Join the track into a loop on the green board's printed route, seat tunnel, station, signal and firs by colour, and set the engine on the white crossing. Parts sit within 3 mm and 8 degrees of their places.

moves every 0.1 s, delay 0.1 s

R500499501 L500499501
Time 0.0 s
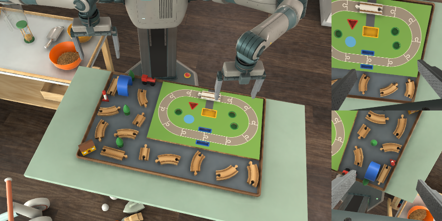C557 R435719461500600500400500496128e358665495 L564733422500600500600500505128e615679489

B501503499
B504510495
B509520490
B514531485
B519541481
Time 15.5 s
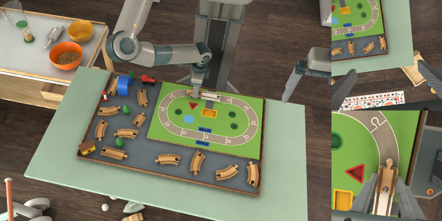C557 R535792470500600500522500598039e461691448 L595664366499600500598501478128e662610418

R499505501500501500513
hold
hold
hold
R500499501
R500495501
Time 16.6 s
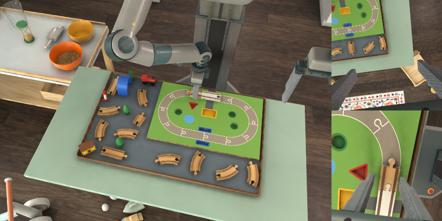C557 R534787467500600499522501598052e459686446 L595664367499600500598501478128e662610418

R477495444500498500500
R473498434500498500500e484464494
R471499428500498500500
R471499426500497500500
R471498426500497500500
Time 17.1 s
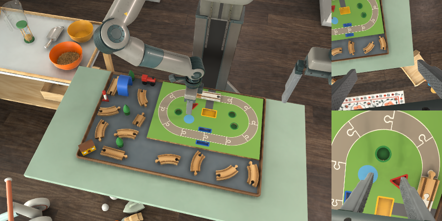C557 R524786440499600500519500598056e453673443 L595664366500600500598501478128e662610418

R471498426499497500500
R470498425499498500500e502486495
R470499426499497500500
R471499426
R472500429499497500500
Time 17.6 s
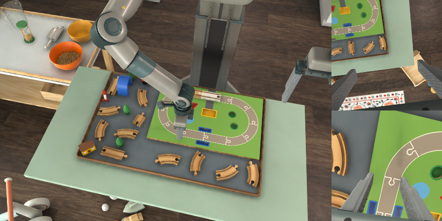C557 R512786408499600500515500599056e454667442 L595664366500600500598501478128e662610418

R475503437
R479506448499498500500
R486508465
R491507480499499500500
hold
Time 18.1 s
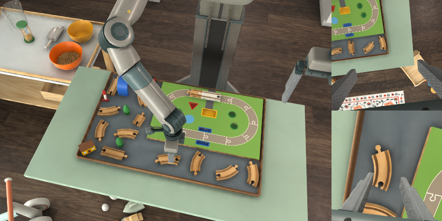C557 R504789387500600501513499599056e459672440 L595664366500600500598501478128e662610418

R498501498
hold
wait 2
R500503501
R500508501
R500514501
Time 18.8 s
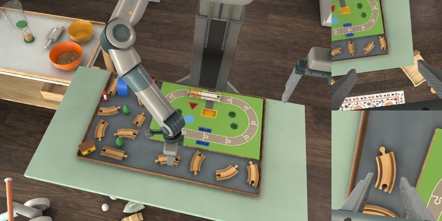C557 R504790386500600500513500599056e460673440 L595664366499600500598501478128e662610418

R500517502
R500515501
R500510501
hold
R500501502500499500460
